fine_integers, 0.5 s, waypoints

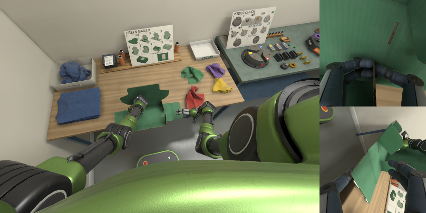R 418 -246 831, 26 87 -42, 12 40 91, 70, tips 0 -44 144, 12 43 145, -12 43 145. L 509 96 797, 9 3 -100, -13 99 2, 0, tips 0 9 123, 12 -6 124, -12 -4 126. Base. Camera 86 -13 1787, 41 -9 -91, -21 -98 0
41848,-24620,83101,3573,24989,15974,6987,0,-4393,14425,1151,4294,14535,-1151,4315,14500,50861,9613,79680,-1916,30398,426,0,0,945,12272,1151,-612,12355,-1152,-410,12571,0,0,0

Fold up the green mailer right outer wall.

41566,-21999,92358,3594,23882,17307,7023,0,-4380,14420,1151,4266,14557,-1151,4306,14508,50628,9560,78427,-1876,30363,621,0,0,98,12063,1151,-253,12522,-1152,-180,12433,-4,7,4
